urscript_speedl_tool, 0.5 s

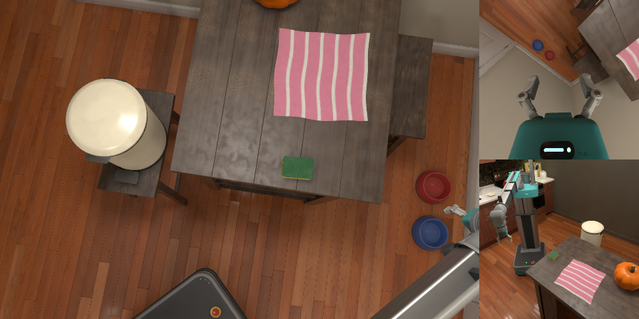R 487 877 -2, 2 100 1, -62 0 78, 62. Camera 1203, 0 99 16, 100 0 0

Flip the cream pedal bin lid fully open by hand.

speedl(in_tool([0.083, 0.206, -0.019, 0.04, -0.48, -0.78]), a=5)
rq_move(255)
